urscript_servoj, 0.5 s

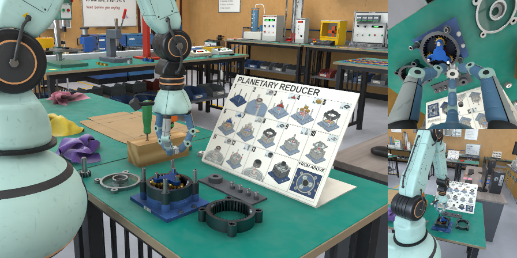R joints 12 20 135 4 21 -50, 332 -67 133, 0 1 -100, 82 58 0, 25, tips 0 -20 146, 18 11 146, -18 11 146. Torso joints 319. Base. Camera -257 -825 452, 63 73 -27, 75 -66 0
servoj([0.2018, 0.3494, 2.3560, 0.0623, 0.3677, -0.8729])
rq_move(210)
set_thumb([0.000, -0.020, 0.146])
set_index([0.018, 0.011, 0.146])
set_middle([-0.018, 0.011, 0.146])
set_torso([0.319])
set_base([0.000, 0.000, 0.0000])

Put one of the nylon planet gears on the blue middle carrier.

servoj([0.2310, 0.4271, 2.3589, 0.0580, 0.2885, -0.8843])
rq_move(237)
set_thumb([0.000, 0.000, 0.136])
set_index([-0.006, -0.004, 0.131])
set_middle([0.006, -0.005, 0.131])
